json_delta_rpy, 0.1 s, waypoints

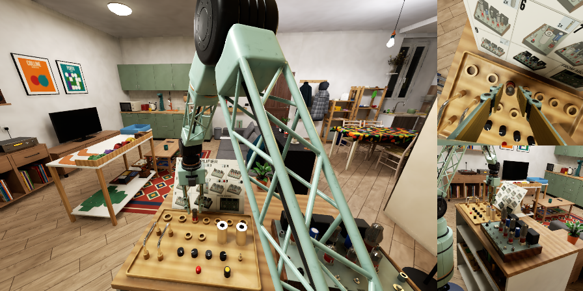R 715 120 973, 0 0 -100, -14 -99 0, 42. Base. Head -17 20. Camera 69 183 1545, 90 -27 -34, -29 -96 0

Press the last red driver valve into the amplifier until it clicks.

{"arm": {"position": {"x": 0.0, "y": 0.0, "z": -18.5}, "rotation": {"roll": 0.1, "pitch": -0.3, "yaw": 0.0}}, "base": {"forward": -0.1, "left": -0.1, "turn_left": 0.1}, "head": {"pan": 0.5, "tilt": 0.0}}
